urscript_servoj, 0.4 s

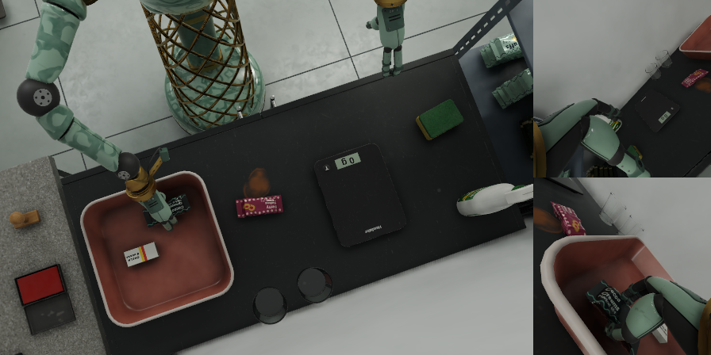R joints 87 41 54 81 48 26 -111, 498 -210 29, 0 -1 -100, 99 13 0, 32, tips 13 17 104, 18 61 105, 4 62 105. L joints 154 80 59 113 93 84 -148, 373 303 329, 0 0 -100, -100 0 0, 81, tips 13 10 103, 18 -89 104, 3 -89 105. Torso joints 771. Camera 646 -22 1248, -12 5 -99, 33 95 1
servoj([1.5192, 0.7150, 0.9343, 1.4083, 0.8459, 0.4560, -1.9454]) # right
rq_move(152) # right
set_thumb([0.013, 0.017, 0.104]) # right
set_index([0.018, 0.061, 0.105]) # right
set_middle([0.004, 0.062, 0.105]) # right
servoj([2.6911, 1.3926, 1.0321, 1.9792, 1.6146, 1.4714, -2.5795]) # left
rq_move(0) # left
set_thumb([0.013, 0.010, 0.103]) # left
set_index([0.018, -0.089, 0.104]) # left
set_middle([0.003, -0.089, 0.105]) # left
set_torso([0.771])

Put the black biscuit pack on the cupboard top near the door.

servoj([1.7536, 0.7599, 0.9160, 1.6465, 0.9646, 0.6399, -1.9496]) # right
rq_move(197) # right
set_thumb([0.013, 0.019, 0.104]) # right
set_index([0.018, 0.058, 0.105]) # right
set_middle([0.004, 0.060, 0.105]) # right
servoj([2.6930, 1.3900, 1.0338, 1.9757, 1.6175, 1.4739, -2.5808]) # left
set_torso([0.770])
